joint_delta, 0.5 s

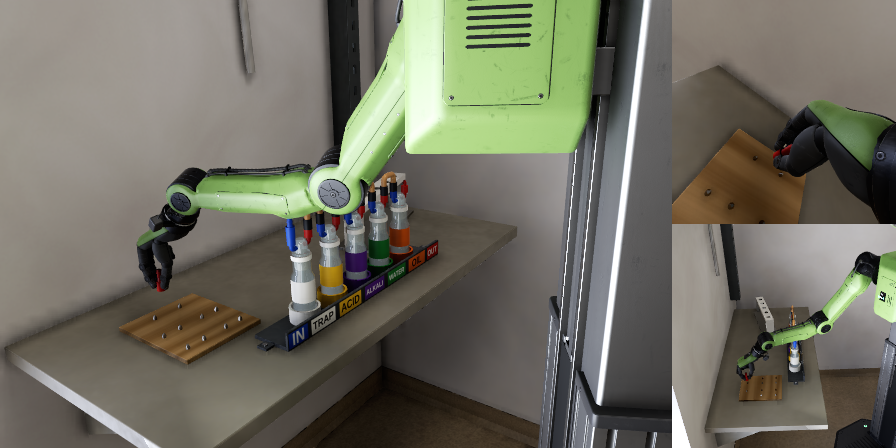R joints 28 16 60 -54 23, 630 -338 866, 1 0 -100, 90 -44 1, 7, tips 16 36 124, 24 57 125, 6 59 125, -10 41 57. Torso joints 826. Base. Camera 94 655 1344, 17 -93 -33, -99 -16 -4

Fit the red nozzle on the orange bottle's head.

R422596728289683493t500518494i498491497m500490495r500502499 B500500500
